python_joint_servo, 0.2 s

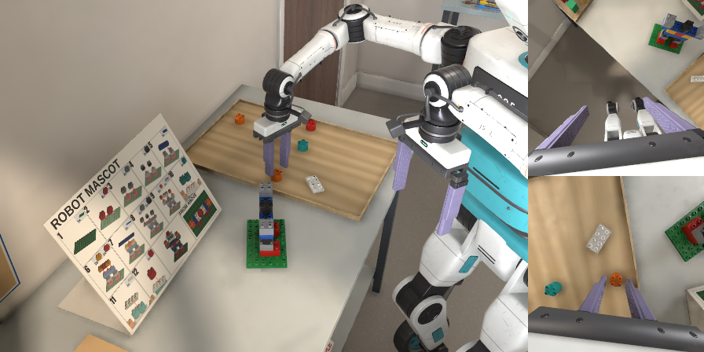R joints 74 73 -87 96 -96 78 -84, 434 -429 46, 0 0 -100, 95 32 0, 44. L joints 109 25 -85 108 111 -97 85, 368 60 277, 0 0 -100, 0 -100 0, 128. Torso joints 353. Base. Camera 977 673 1001, -32 -71 -63, -91 42 0
right.servo_j([1.296, 1.268, -1.524, 1.680, -1.677, 1.363, -1.471])
right.gripper.move(0.044)
left.servo_j([1.904, 0.438, -1.485, 1.884, 1.931, -1.688, 1.481])
left.gripper.move(0.128)
torso.move(0.353)
base.move(0.000, 0.000, 0.000)

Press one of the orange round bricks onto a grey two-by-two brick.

right.servo_j([1.268, 1.257, -1.533, 1.666, -1.691, 1.326, -1.470])
